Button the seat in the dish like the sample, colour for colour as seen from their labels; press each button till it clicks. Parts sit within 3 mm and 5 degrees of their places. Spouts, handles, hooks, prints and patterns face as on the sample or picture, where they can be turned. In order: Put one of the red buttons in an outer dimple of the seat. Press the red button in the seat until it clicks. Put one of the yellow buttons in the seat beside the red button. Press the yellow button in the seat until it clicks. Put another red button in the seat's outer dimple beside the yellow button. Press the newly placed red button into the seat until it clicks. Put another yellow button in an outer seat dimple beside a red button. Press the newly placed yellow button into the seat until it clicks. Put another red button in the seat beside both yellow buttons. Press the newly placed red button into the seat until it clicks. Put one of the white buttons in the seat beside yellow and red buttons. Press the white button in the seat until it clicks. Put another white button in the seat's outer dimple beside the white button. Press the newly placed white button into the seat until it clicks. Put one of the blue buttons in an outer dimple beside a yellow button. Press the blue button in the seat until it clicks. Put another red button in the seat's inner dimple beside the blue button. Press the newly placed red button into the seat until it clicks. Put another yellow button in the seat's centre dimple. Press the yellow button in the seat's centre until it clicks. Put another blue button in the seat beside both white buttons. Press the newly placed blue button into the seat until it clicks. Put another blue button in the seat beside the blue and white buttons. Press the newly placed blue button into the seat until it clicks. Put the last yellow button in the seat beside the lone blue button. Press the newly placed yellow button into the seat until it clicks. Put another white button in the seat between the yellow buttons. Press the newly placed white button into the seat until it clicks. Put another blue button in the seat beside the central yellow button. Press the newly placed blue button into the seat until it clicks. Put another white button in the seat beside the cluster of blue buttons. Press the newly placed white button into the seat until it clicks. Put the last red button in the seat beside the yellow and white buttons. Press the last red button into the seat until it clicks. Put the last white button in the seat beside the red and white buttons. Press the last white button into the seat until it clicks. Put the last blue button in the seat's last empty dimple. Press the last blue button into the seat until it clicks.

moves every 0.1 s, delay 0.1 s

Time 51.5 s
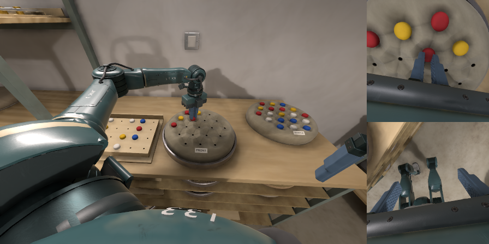C541 R573552265500600500580500439110e620511209 L515595373500600500587500549018e445537344 E536540

L466483502
L453488503
L446497505e456498485
L443501505e456500482
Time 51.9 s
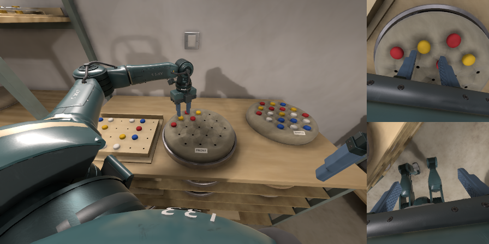C541 R573552265501600501580500439110e620511209 L497591374500600500587500549042e430536340 E536540

L442501504e457502479
L443501504
L443501505
L443501504
